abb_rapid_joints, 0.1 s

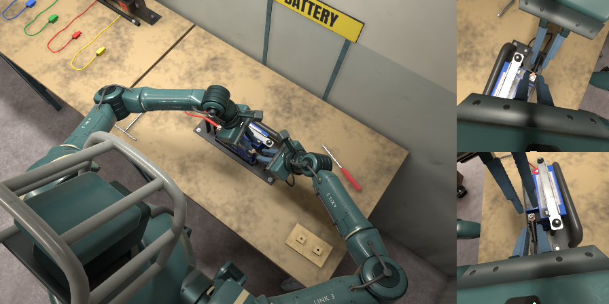R joints 82 39 -102 94 -60 40 -56, 472 -33 893, -1 71 -70, 100 1 0, 17. L joints 61 29 -64 101 -108 78 -17, 471 16 922, 12 -45 -89, -98 -17 -5, 16. Torso joints 389. Base. Camera 115 -216 1861, 29 26 -92, 61 -79 -4
T_ROB_R: MoveAbsJ [82.3,39.2,-102.0,94.3,-59.5,40.3,-56.2], vmax, fine, tool0;
T_ROB_R: g_MoveTo 16.6;
T_ROB_L: MoveAbsJ [61.3,29.0,-64.1,101.4,-107.7,77.6,-16.9], vmax, fine, tool0;
T_ROB_L: g_MoveTo 15.9;
Set_torso [389.0];
Set_base [0.0,0.0,0.0];

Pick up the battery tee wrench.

T_ROB_R: MoveAbsJ [85.8,40.7,-103.1,97.0,-60.9,40.2,-50.6], vmax, fine, tool0;
T_ROB_R: g_MoveTo 35.6;
T_ROB_L: MoveAbsJ [61.2,35.8,-62.9,107.9,-106.9,76.3,-26.0], vmax, fine, tool0;
T_ROB_L: g_MoveTo 33.9;
Set_base [0.1,0.1,0.0];
